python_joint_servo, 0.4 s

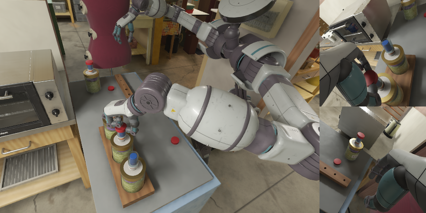R joints 135 79 -88 117 -95 69 -155, 659 -381 257, 0 -1 -100, 96 26 0, 47, tips 22 24 153, 34 91 155, 9 92 155. L joints 122 68 -83 101 94 -62 -3, 759 353 198, 1 0 -100, -82 58 0, 20, tips 24 -30 133, 25 -86 135, 8 -56 79. Torso joints 399. Camera 783 772 673, -27 -71 -64, -96 27 11
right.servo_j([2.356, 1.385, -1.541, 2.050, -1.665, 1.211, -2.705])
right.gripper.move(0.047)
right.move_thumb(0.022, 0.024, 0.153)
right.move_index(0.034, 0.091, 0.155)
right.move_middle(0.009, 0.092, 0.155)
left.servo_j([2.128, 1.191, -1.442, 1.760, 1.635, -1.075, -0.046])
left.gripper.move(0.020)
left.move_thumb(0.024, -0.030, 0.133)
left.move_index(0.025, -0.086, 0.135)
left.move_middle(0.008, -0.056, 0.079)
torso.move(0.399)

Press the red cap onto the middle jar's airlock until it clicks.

right.servo_j([2.356, 1.384, -1.541, 2.050, -1.665, 1.212, -2.705])
left.servo_j([2.125, 1.191, -1.443, 1.761, 1.634, -1.073, -0.046])
left.gripper.move(0.022)
left.move_thumb(0.024, -0.029, 0.133)
left.move_index(0.025, -0.087, 0.135)
